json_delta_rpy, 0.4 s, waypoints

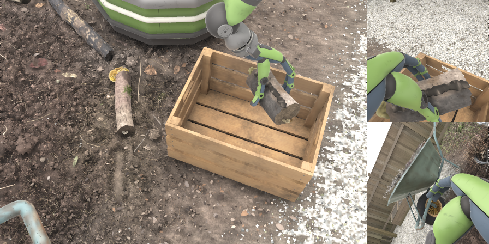R 691 19 530, -19 98 1, 97 19 -13, 118, tips 15 -28 141, 23 110 144, 6 110 144. L 139 733 284, 11 42 -90, 99 -9 8, 82, tips 15 3 144, 24 -94 144, 6 -95 143. Camera 626 1106 1096, -27 -44 -85, -85 53 0

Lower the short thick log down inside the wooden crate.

{"right": {"position": {"x": 0.1, "y": -0.1, "z": -0.1}, "rotation": {"roll": 0.0, "pitch": -0.1, "yaw": 0.0}}, "left": {"position": {"x": -44.1, "y": 15.4, "z": -2.5}, "rotation": {"roll": 0.4, "pitch": 2.1, "yaw": 1.1}, "grip": 0.57, "thumb": {"thumb_x": 2.0, "thumb_y": -23.0, "thumb_z": 2.0}, "index": {"index_x": -2.4, "index_y": 30.3, "index_z": -4.0}, "middle": {"middle_x": 0.1, "middle_y": 9.1, "middle_z": -1.0}}}
